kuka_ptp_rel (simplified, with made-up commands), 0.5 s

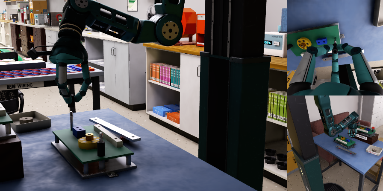R joints 5 2 109 33 -88 128, 428 31 971, 0 0 -100, -60 -80 0, 11, tips 0 -14 152, 11 7 152, -12 7 152. Torso joints 843. Base. Camera 681 1061 1202, -40 -89 -21, -91 41 -1

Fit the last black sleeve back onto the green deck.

PTP_REL {A1 -0.24, A2 -0.32, A3 -1.98, A4 -0.49, A5 1.82, A6 -1.10}
GRIP(0.0)
